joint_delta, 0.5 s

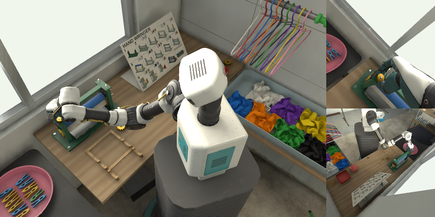R joints 28 24 104 0 -102 40, 510 -417 198, 2 2 -100, 71 -70 1, 15, tips 5 33 123, 24 60 124, 7 66 125, -10 41 57, -22 41 52. Torso joints 364. Base. Camera 302 468 1255, -19 -59 -78, -95 31 0

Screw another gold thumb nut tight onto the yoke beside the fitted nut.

R543438440356452584485t520532485i498488496m498479491r499502498l500501499 B500500500
